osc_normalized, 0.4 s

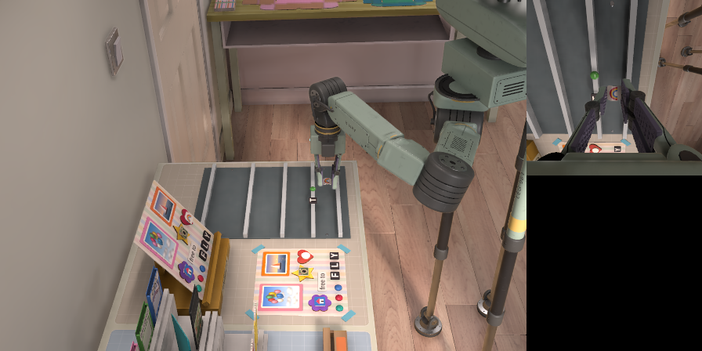R 540 -74 64, 0 -1 -100, -93 37 0, 22. Base. Camera 1050 1100 1031, -22 -77 -60, -95 32 -6

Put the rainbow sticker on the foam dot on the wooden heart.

[0.343, 0.467, -0.001, 0.000, 0.000, 0.000, 0.65, 0.000, 0.000, 0.000]
